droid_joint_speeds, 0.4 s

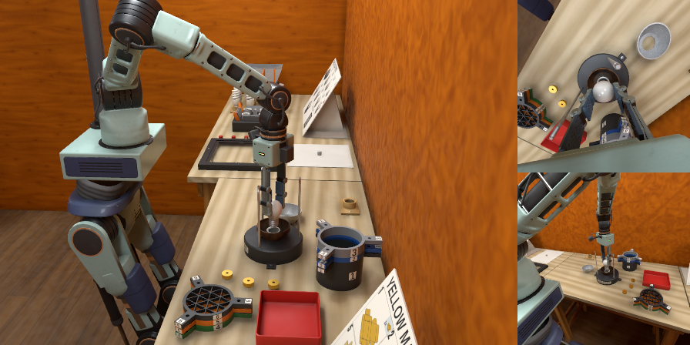R joints 67 52 63 114 -60 55 -118, 452 -147 133, 1 0 -100, 55 83 0, 42. Torso joints 418. Base. Camera 505 -1315 718, -7 92 -39, 100 7 -1

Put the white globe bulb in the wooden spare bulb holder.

[0.20, -0.25, 0.37, -0.12, 0.38, 0.34, -0.24, 0.72, 0.000, 0.000, 0.000, 0.000]
